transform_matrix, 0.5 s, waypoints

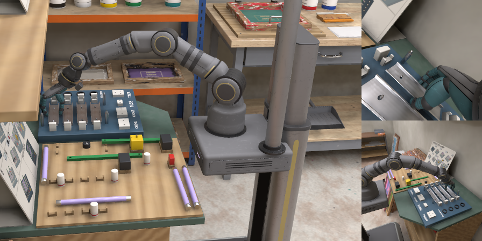R 657 -170 43, -1 4 -100, 100 0 -1, 34, tips 12 15 104, 17 61 106, 3 61 105. Base. Camera 564 1674 969, -18 -87 -46, -98 18 5
matrix: 0.005 1.000 -0.005 0.657 0.999 -0.005 0.035 -0.170 0.035 -0.005 -0.999 0.043; gripper: 0.034; thumb: 0.012 0.015 0.104; index: 0.017 0.061 0.106; middle: 0.003 0.061 0.105
base: 0.000 0.000 0.000

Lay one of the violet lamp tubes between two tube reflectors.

matrix: 0.005 1.000 -0.006 0.662 0.999 -0.004 0.036 -0.140 0.036 -0.006 -0.999 0.103; gripper: 0.041; thumb: 0.012 0.013 0.104; index: 0.017 0.066 0.106; middle: 0.003 0.064 0.105
